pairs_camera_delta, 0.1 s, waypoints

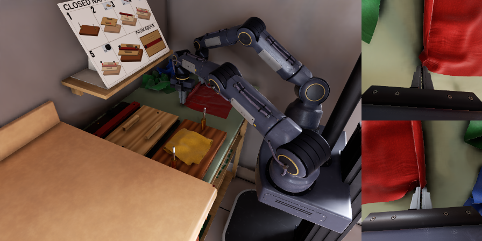R 119 -226 1371, 4 75 66, -89 -27 36, 2. L 10 -100 1204, 1 80 60, 89 26 -36, 2. Base. Camera 680, 1 -79 -61

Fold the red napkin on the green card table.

R: position x=+3 y=+0 z=+6 rotation rx=+0.7 ry=+0.8 rz=-0.3 grip=+20 | L: position x=-3 y=+6 z=+0 rotation rx=-0.9 ry=-0.2 rz=+0.2 grip=+21 | base forward=+0 left=+0 turn_left=+0.0
